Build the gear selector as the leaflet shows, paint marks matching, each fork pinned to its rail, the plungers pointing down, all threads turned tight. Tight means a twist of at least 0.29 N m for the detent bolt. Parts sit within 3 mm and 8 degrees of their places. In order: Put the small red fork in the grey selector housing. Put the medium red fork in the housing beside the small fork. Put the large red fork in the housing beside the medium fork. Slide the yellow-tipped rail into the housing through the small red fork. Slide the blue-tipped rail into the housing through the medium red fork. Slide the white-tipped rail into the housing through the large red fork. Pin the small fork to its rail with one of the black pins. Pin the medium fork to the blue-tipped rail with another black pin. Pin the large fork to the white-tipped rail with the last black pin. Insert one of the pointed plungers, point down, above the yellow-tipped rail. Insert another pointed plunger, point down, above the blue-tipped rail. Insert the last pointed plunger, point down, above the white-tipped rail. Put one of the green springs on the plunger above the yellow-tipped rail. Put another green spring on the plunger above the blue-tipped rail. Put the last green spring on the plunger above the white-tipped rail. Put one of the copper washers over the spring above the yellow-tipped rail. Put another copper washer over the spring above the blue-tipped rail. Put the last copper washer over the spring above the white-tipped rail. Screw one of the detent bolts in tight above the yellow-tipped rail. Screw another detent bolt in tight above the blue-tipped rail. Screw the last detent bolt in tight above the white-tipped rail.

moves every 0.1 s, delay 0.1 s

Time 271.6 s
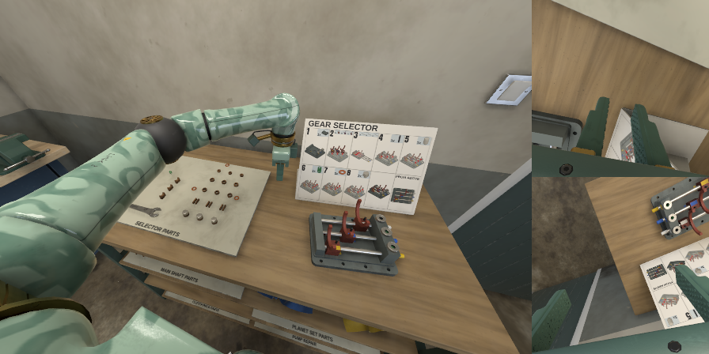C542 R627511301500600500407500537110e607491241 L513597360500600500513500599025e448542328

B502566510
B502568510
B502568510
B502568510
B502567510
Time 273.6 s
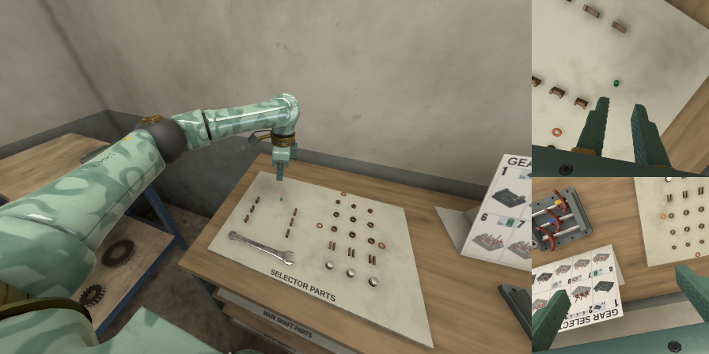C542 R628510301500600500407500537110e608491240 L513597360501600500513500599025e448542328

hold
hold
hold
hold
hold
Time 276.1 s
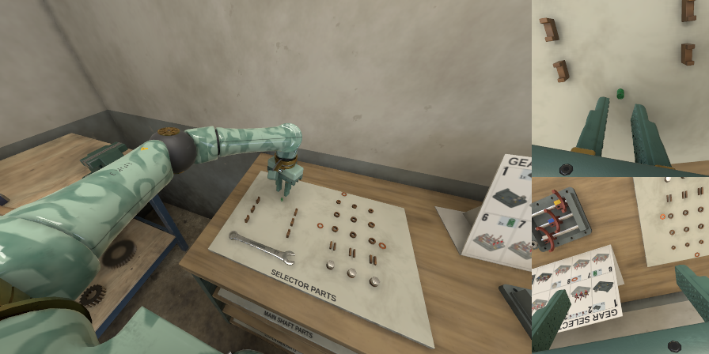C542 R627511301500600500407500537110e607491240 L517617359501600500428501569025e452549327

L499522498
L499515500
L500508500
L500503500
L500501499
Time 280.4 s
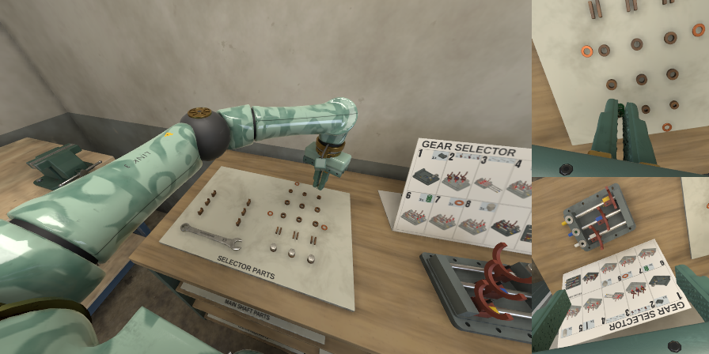C542 R627511301500600500407500537110e611491239 L542595345501600499426501567008e476537322

B502441480
B502439480
B503439480
B503439479
B502440480
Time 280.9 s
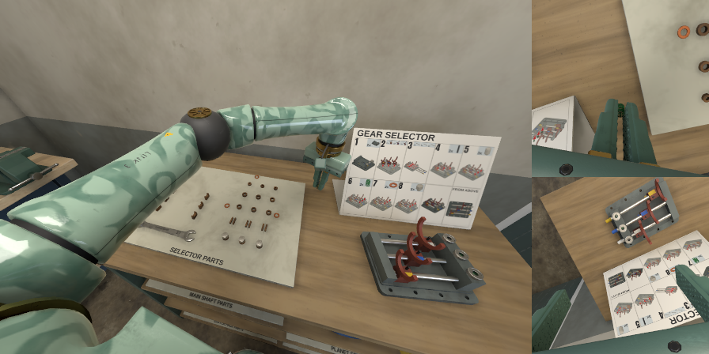C542 R627511301500600501407500537110e610491239 L542595345501600500426501567008e476537322

B502440481
B503442481
B503444481
B502447482
B502451484
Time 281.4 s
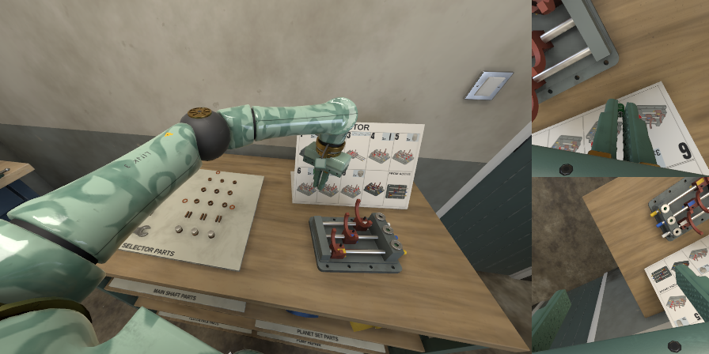C542 R627511301500600500407500537110e610491239 L542595345501600499426501567008e475537322

L499499499 B502455485
B502459486
B502463488
B502468490
B501474491
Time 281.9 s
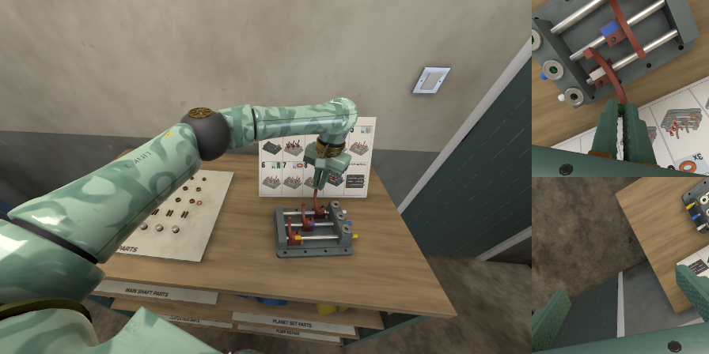C542 R627511301500600500407500537110e609491240 L542595345501600500426501567008e474537322

B501479493
B501484495
B500491497
B500497499
hold
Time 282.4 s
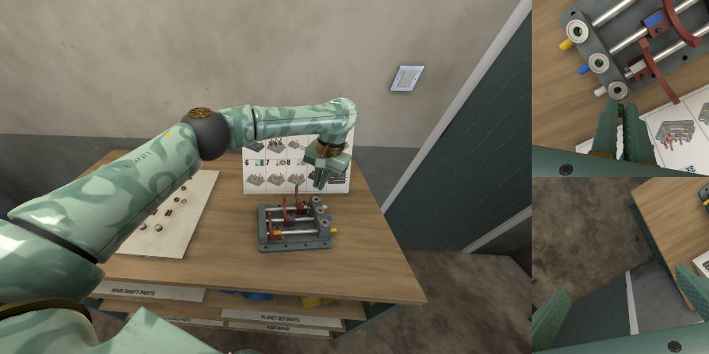C542 R627511301500600500407500537110e607491241 L542595345501600500426501567008e472537323

hold
hold
hold
hold
hold
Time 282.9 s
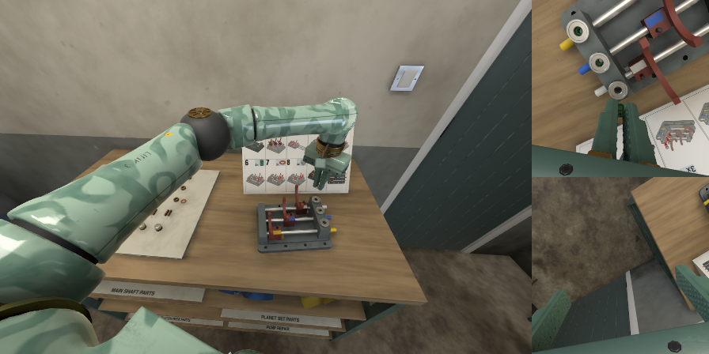C542 R627511301500600500407500537110e607491240 L542595345501600499426501567008e472537323

L500512500
L502523500500500501500
L503526499
L502521499
L501512499500500500500
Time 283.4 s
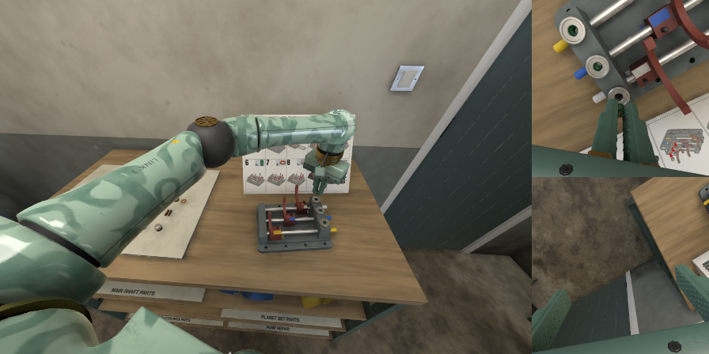C542 R627511301500600500407500537110e607491240 L543604345500600499425500567008e474543321

L500504500
hold
hold
L499502500
L499505500
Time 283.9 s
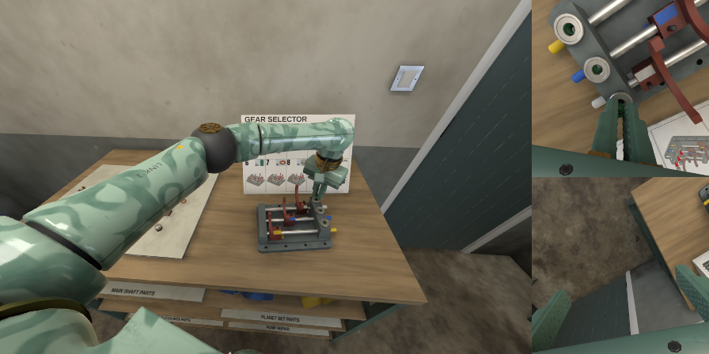C542 R627511301500600500407500537110e607491240 L543606345500600499426500567008e475544321

L499505500
L500504499
L500502499
hold
L500500500
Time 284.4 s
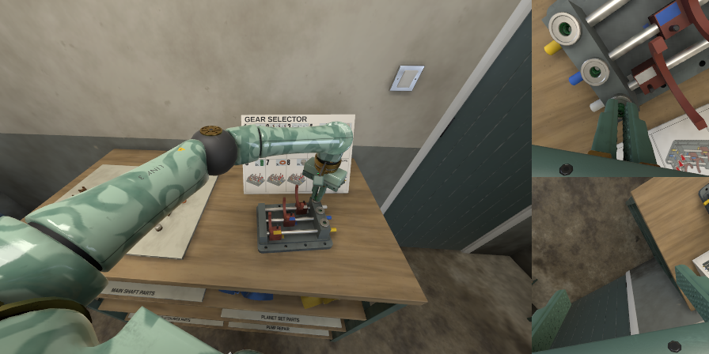C542 R627511301500600500407500537110e607491240 L543609345500600499425500567008e475545321

hold
hold
hold
L499500499
L499501499500500500512
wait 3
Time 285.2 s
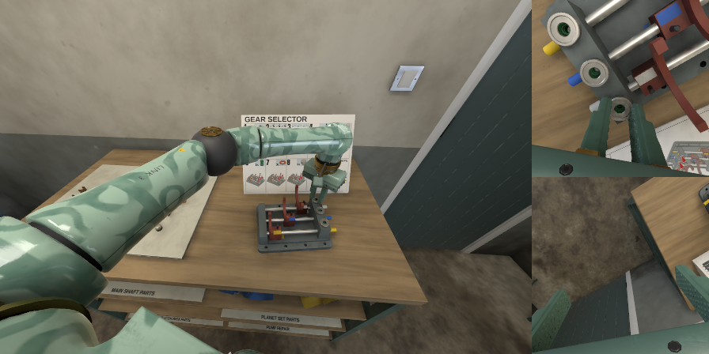C542 R627511301500600500407500537110e607491240 L543609345500600499425500567020e475545321

L500497500
L500487500
L496477500500501500516
L479479501500503500500
L461487503500506500500
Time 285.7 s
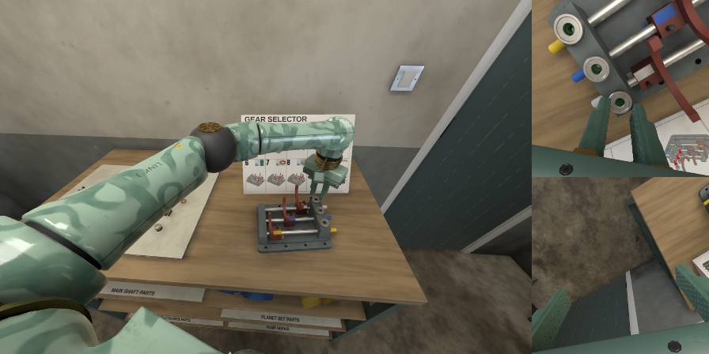C542 R627511301500600500407500537110e607491240 L541603345500600499426500568036e470541323

L449495505500508500500
L445499506499509500500
L445501505499509500500
L445501504499509501500
L445501505499509501500
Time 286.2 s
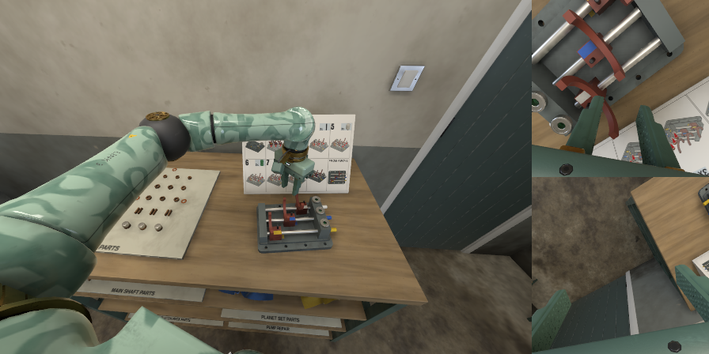C542 R627511301500600500407500537110e607491240 L515601348501600500437500578036e442541328

L444501505499508501500
L444501505500508500500
L445501505500509500500
L445501505499509501500
L445501505499509501500
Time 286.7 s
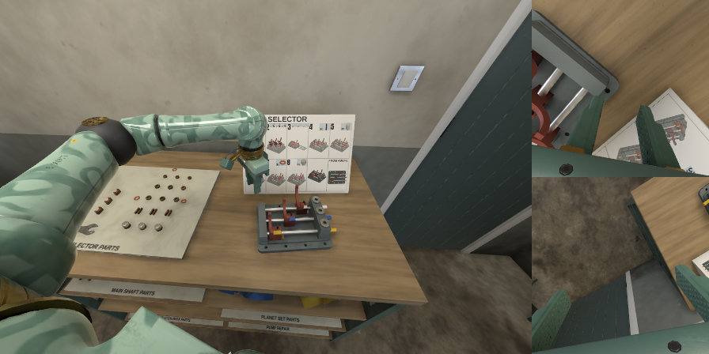C542 R627511301500600500407500537110e607491240 L486601352500600500450500587036e416542323

L445501505500509500500
L445501505500509500500
L445501505500509501500
L446500505500508501500
L446500505499508500500
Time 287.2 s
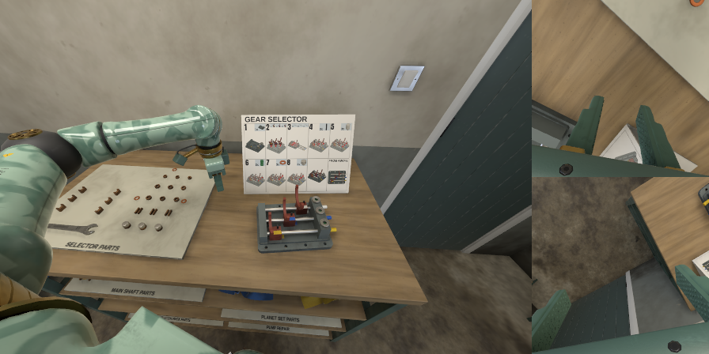C542 R627511301500600500407500537110e607491240 L457602355500600500465500594036e396543311

L446500505500509500500
L446502505500509500500
L449507505500508500500
L460522504500506500500
L473535503500504501500
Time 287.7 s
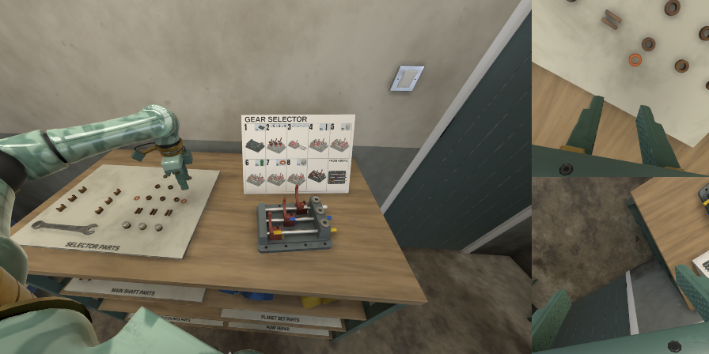C542 R627511301500600500407500537110e607491240 L429604358501600500480500598036e384544300

L486537501
L496530500
L501517500501500500500
hold
L500500499
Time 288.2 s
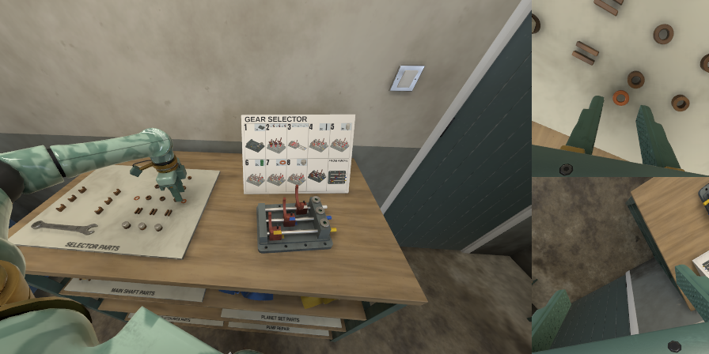C542 R627511301500600500407500537110e607491240 L424619359500600500483500599036e384547300

L500499499
L500501500
L501509500
L501517500
L500517500
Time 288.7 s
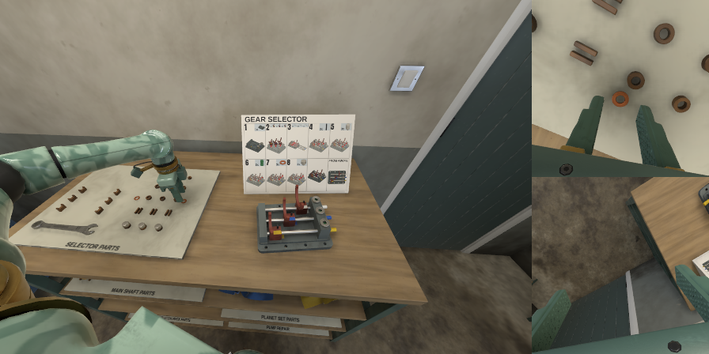C542 R627511301500600500407500537110e607491240 L424620359500600500483500599036e384547300

L500511500501500500500
L500505499
L500502499
hold
L500500500
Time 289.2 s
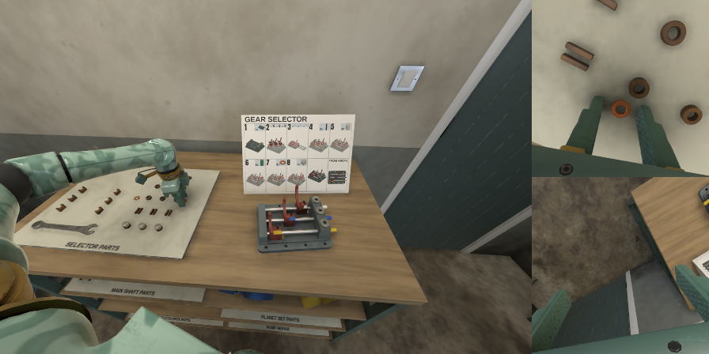C542 R627511301500600500407500537110e607491240 L424626359500600501483499599036e385549301

L500500500500500500464
hold
hold
hold
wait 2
L500492499
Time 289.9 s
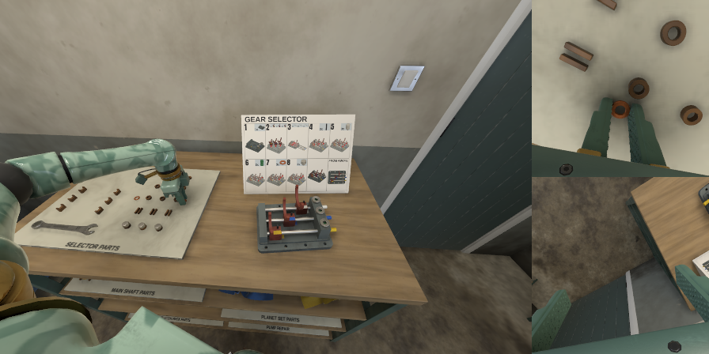C542 R627511301500600500407500537110e607491240 L424626359500600501483499599019e385549301

L500482499
L500469500
L501459499
L509454497e498485500
L520457494499501500500
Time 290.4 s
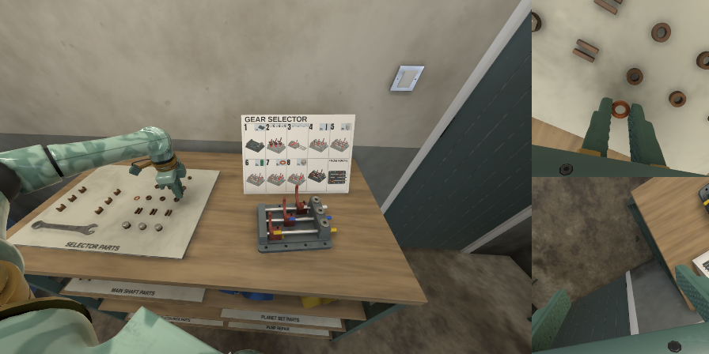C542 R627511301500600500407500537110e607491240 L425612359500600501483499598019e383544299

L534471490
L547488486499502500500
L553497484
L554499484500502500500
L553500485
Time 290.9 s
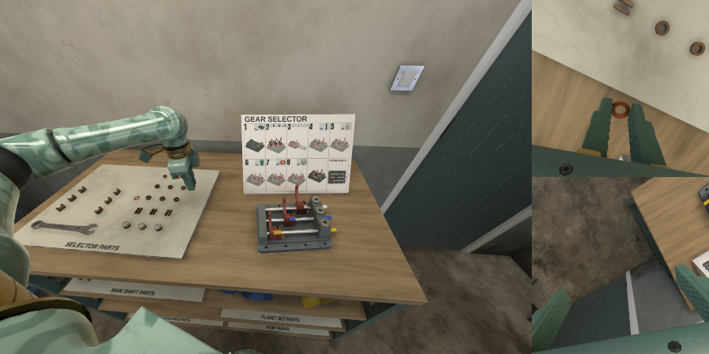C542 R627510301500600500407500537110e607490240 L446601352500600500485500599019e391543307

L552500485
L553500484500502499500
L553499484
L553499484500502500500
L553499484
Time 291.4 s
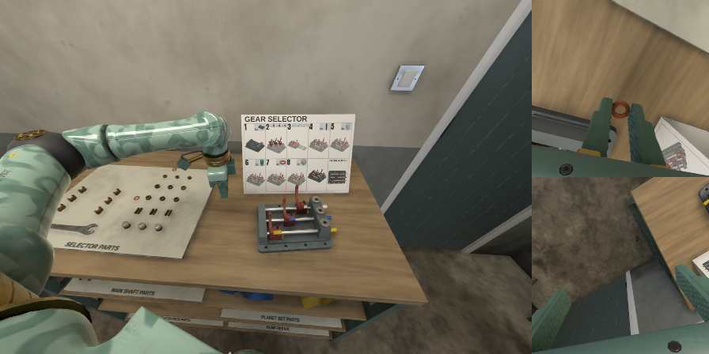C542 R627510301500600500407500537110e607490240 L474602344500600500488500599019e408544319

L553500485500501499500
L553499485500502499500
L552499484
L552499484
L553499484500502499500
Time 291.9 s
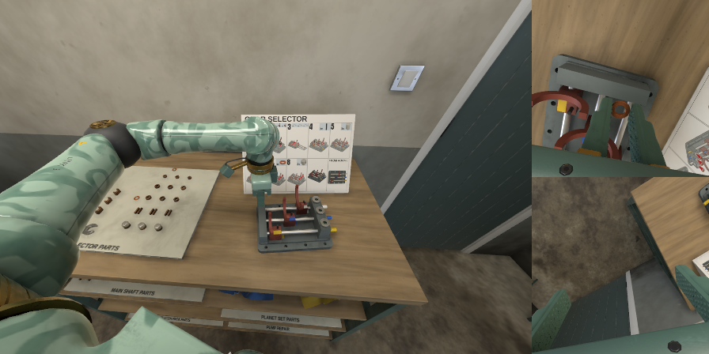C542 R627510301500600500407500537110e607490240 L503602335500600500490500600019e433543327

L553499484
L553500484500502499500
L553500484
L553500485501501499500
L550501486501501499500
